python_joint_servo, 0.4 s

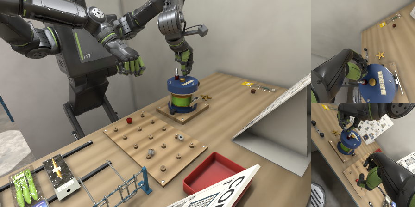R joints 125 27 -109 128 -104 61 -97, 384 -8 173, -1 1 -100, 91 42 0, 13, tips 18 27 106, 18 67 108, 6 43 74, -10 40 66, -22 39 60. L joints 121 20 -126 89 111 -105 164, 466 201 154, 0 1 -100, 33 -94 0, 8, tips 15 -35 124, 23 -56 124, 6 -58 124, -10 -43 56, -22 -42 51. Torso joints 358. Base. Camera 919 -343 408, -67 55 -49, 66 75 -7
right.servo_j([2.177, 0.471, -1.896, 2.225, -1.822, 1.058, -1.693])
right.gripper.move(0.013)
right.move_thumb(0.018, 0.027, 0.106)
right.move_index(0.018, 0.067, 0.108)
right.move_middle(0.006, 0.043, 0.074)
right.move_ring(-0.010, 0.040, 0.066)
right.move_little(-0.022, 0.039, 0.060)
left.servo_j([2.118, 0.340, -2.205, 1.552, 1.944, -1.829, 2.861])
left.gripper.move(0.008)
left.move_thumb(0.015, -0.035, 0.124)
left.move_index(0.023, -0.056, 0.124)
left.move_middle(0.006, -0.058, 0.124)
left.move_ring(-0.010, -0.043, 0.056)
left.move_little(-0.022, -0.042, 0.051)
torso.move(0.358)
base.move(0.000, 0.000, 0.000)

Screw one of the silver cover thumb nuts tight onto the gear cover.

right.servo_j([2.178, 0.471, -1.896, 2.227, -1.822, 1.059, -1.691])
right.gripper.move(0.014)
right.move_thumb(0.018, 0.026, 0.106)
right.move_index(0.017, 0.068, 0.108)
right.move_middle(0.006, 0.044, 0.074)
right.move_little(-0.021, 0.039, 0.059)
left.servo_j([2.126, 0.344, -2.200, 1.552, 1.948, -1.838, 2.858])
left.gripper.move(0.000)
left.move_thumb(0.017, -0.056, 0.116)
left.move_index(0.022, -0.047, 0.121)
left.move_middle(0.005, -0.046, 0.119)
left.move_little(-0.021, -0.042, 0.051)
